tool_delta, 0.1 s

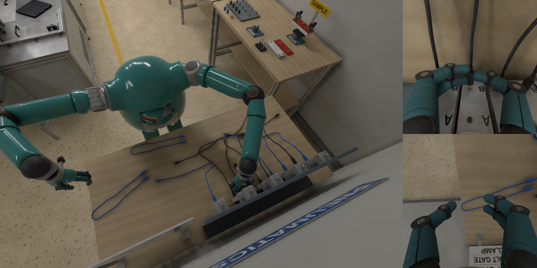R -509 798 174, 0 100 -1, 92 0 40, 50, tips 0 -34 146, 12 33 147, -12 33 147. L 218 939 192, 7 98 -17, 93 0 37, 5, tips 0 13 129, 12 -8 130, -12 -10 131. Base. Camera 974, 2 88 47, 100 -2 0

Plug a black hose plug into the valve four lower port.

R500500500500500500501t500500500i500500500m500500500 L496500500500500500495t500487491i500510494m500512493
